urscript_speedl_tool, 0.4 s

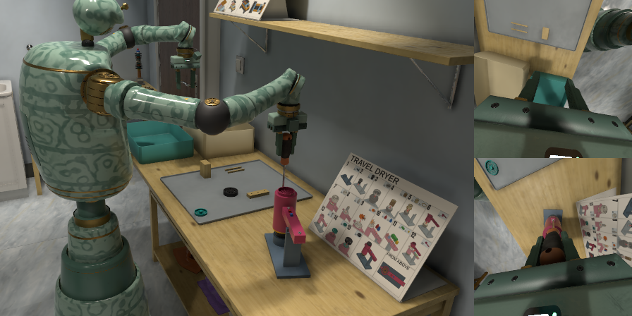R 165 480 1250, 1 100 1, 93 -1 36, 33. L -199 402 1759, 0 100 -1, -89 0 -46, 50. Base. Camera 792, 1 38 93, 100 -3 0

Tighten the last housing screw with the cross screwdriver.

speedl(in_tool([-0.004, 0.008, 0.000, 0.00, 0.00, 2.13]), a=5) # right
rq_move(202) # right
speedl(in_tool([0.000, 0.000, 0.000, 0.00, 0.00, 0.00]), a=5) # left
rq_move(138) # left
set_base([0.000, 0.000, 0.000])
